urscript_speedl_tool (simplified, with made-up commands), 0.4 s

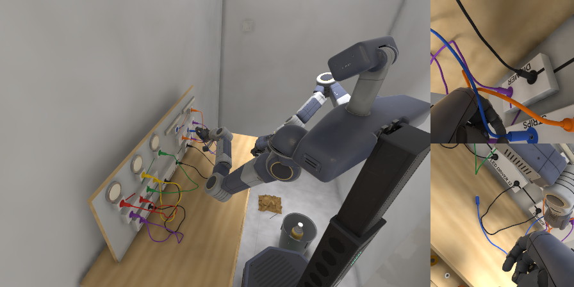R 246 734 885, 2 99 13, -99 0 12, 11, tips 17 28 106, 17 66 108, 6 43 74, -10 40 66, -22 40 59. L -92 712 1084, -76 -14 64, -15 -91 -38, 0, tips 17 -37 107, 19 -52 109, 6 -45 63, -10 -43 56, -22 -42 51. Base. Camera 878, 1 59 80, 100 -2 0

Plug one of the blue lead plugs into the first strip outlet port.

right: speedl(in_tool([0.000, -0.002, 0.000, 0.00, 0.00, 0.00]), a=5)
right: rq_move(225)
right: set_thumb([0.000, 0.000, 0.000])
right: set_index([0.000, 0.000, 0.000])
right: set_middle([0.000, 0.000, 0.000])
right: set_ring([0.000, 0.000, 0.000])
right: set_little([0.000, 0.000, 0.000])
left: speedl(in_tool([0.018, 0.005, 0.029, 0.00, 0.00, 0.00]), a=5)
left: rq_move(255)
left: set_thumb([0.000, 0.000, 0.000])
left: set_index([0.000, 0.000, 0.000])
left: set_middle([0.000, 0.000, 0.000])
left: set_ring([0.000, 0.000, 0.000])
left: set_little([0.000, 0.000, 0.000])
set_base([0.000, 0.000, -0.002])
